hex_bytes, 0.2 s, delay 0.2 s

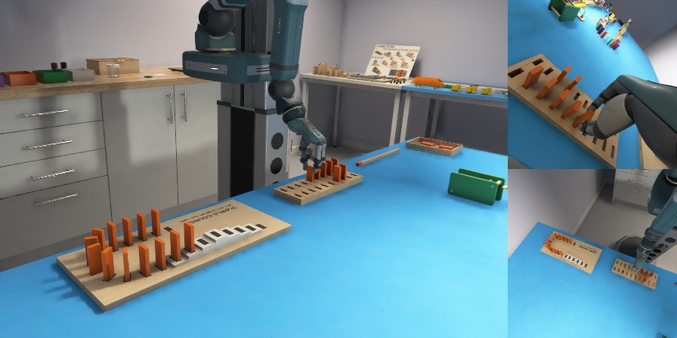R 168 373 1158, -1 100 -3, 69 -2 -73, 9, tips 15 30 124, 15 63 125, 6 44 70. Base. Camera 433, 1 31 95, 100 -2 0

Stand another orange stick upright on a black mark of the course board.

7F780F68D800800800FFF800800800800800800800800800800800800
